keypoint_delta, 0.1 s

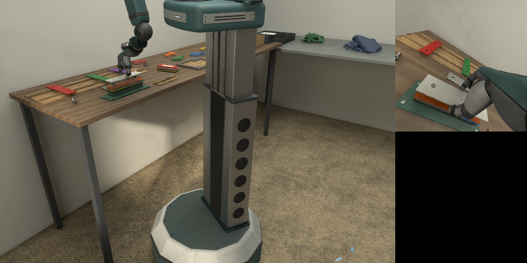R -339 392 1361, -13 99 -9, -67 -3 74, 27, tips 15 18 124, 14 74 125, 6 45 62. Base. Camera 1325, 0 45 89, 100 1 0

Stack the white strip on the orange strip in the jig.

R500503500490501511510501489t499513498i502488498m500500500 B500500500
